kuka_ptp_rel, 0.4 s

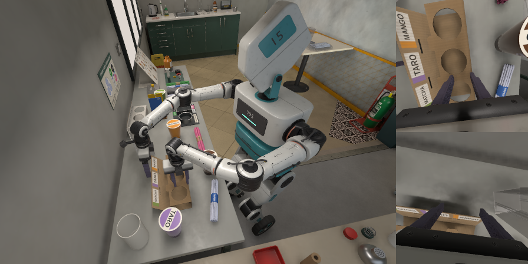R joints 93 14 -96 44 -87 86 -134, 641 -166 86, 7 -2 -100, -26 -96 0, 111. L joints 92 6 -94 67 93 -87 -45, 525 3 74, 1 0 -100, -96 27 -1, 50. Torso joints 328. Base. Camera 644 498 862, -31 -67 -68, -89 46 -5

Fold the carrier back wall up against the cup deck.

R: PTP_REL {A1 1.62, A2 2.60, A3 1.11, A4 6.01, A5 2.14, A6 3.77, A7 3.24}
R: GRIP(110.8)
L: PTP_REL {A1 -0.01, A2 -0.01, A3 0.00, A4 -0.05, A5 0.01, A6 0.00, A7 -0.04}
L: GRIP(50.1)
